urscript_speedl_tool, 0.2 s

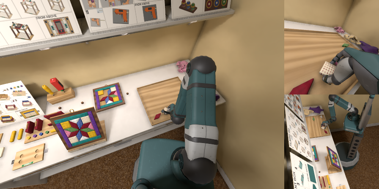R 203 844 410, -31 93 20, 55 0 84, 27, tips 15 17 124, 15 75 125, 7 44 68. Base. Head 9 56. Camera 864, 0 83 56, 100 0 0

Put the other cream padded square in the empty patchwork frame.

speedl(in_tool([0.004, 0.000, -0.008, 0.00, 0.00, 0.00]), a=5)
rq_move(222)
set_thumb([0.000, 0.000, 0.000])
set_index([0.000, 0.000, 0.000])
set_middle([0.000, 0.000, -0.010])
set_base([0.000, 0.000, 0.00])
set_head([0.00, 0.00])
